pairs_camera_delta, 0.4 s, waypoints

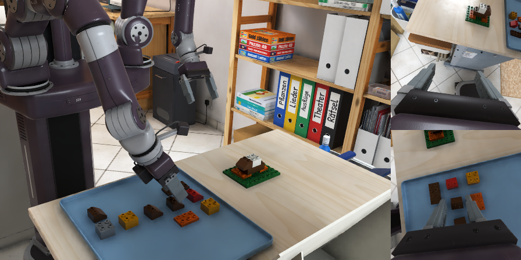R -48 135 883, 38 69 61, 57 35 -75, 45. L 25 -110 1304, 32 94 -15, -79 17 -59, 94. Base. Camera 537, 4 -91 -41

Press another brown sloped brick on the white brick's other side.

R: position x=+0 y=+17 z=+8 | L: position x=+0 y=+0 z=+0 rotation rx=+0.0 ry=+0.0 rz=-0.1 | base forward=+0 left=+0 turn_left=+0.0
